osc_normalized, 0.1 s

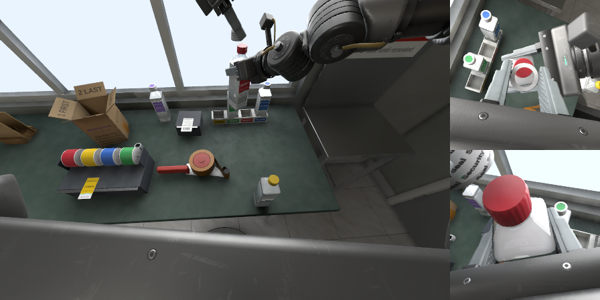R 614 -2 1161, 69 52 -50, 60 -80 0, 53. L 598 1 1269, 16 -56 -81, -96 -28 0, 33. Base. Camera 122 5 1425, 56 4 -83, 6 -100 0

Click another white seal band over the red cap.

[0.000, 0.000, 0.000, 0.000, 0.000, 0.000, 0.21, 0.002, -0.024, -0.022, 0.000, 0.000, 0.000, 1.00, 0.000, 0.000, 0.000]
